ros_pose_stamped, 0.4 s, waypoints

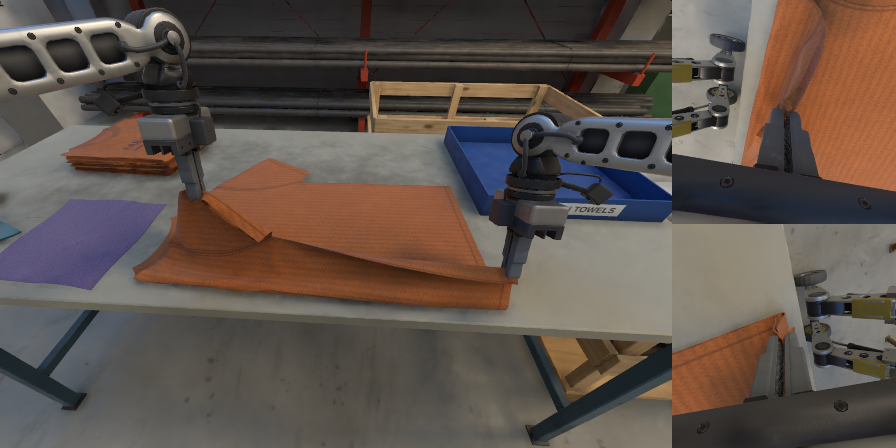R 451 -248 897, -39 -2 -92, -92 -3 39, 4. L 487 276 993, -20 -1 -98, 98 4 -20, 3. Base. Head 6 41. Camera 124 8 1259, 75 7 -66, 10 -100 0
right_pose: {position: {x: 0.4515, y: -0.2483, z: 0.8968}, orientation: {x: 0.706, y: -0.680, z: -0.136, w: 0.144}}
right_gripper: {position: 0.0040}
left_pose: {position: {x: 0.4872, y: 0.2763, z: 0.9932}, orientation: {x: -0.691, y: -0.716, z: 0.071, w: 0.068}}
left_gripper: {position: 0.0034}
base: {forward: 0.0000, left: 0.0000, turn_left: 0.000}
head: {pan: 0.099, tilt: 0.722}

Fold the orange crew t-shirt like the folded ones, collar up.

right_pose: {position: {x: 0.4268, y: -0.2420, z: 0.8969}, orientation: {x: 0.709, y: -0.677, z: -0.135, w: 0.145}}
right_gripper: {position: 0.0022}
left_pose: {position: {x: 0.4563, y: 0.2828, z: 0.9934}, orientation: {x: -0.685, y: -0.722, z: 0.073, w: 0.068}}
left_gripper: {position: 0.0016}
base: {forward: 0.0254, left: -0.0001, turn_left: -0.015}
head: {pan: 0.097, tilt: 0.722}
